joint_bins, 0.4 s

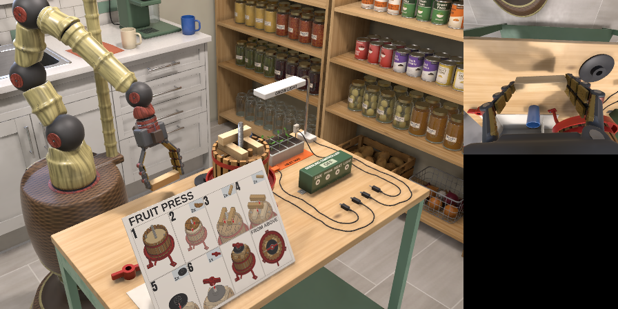R joints -28 -28 36 122 -13 34 35, 392 151 84, 32 2 -95, -5 100 0, 109. Torso joints 13. Base. Camera 1558 -581 948, -65 57 -50, 66 75 -1

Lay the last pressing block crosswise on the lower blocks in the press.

125 145 107 92 133 166 125 189 128 128 128 128
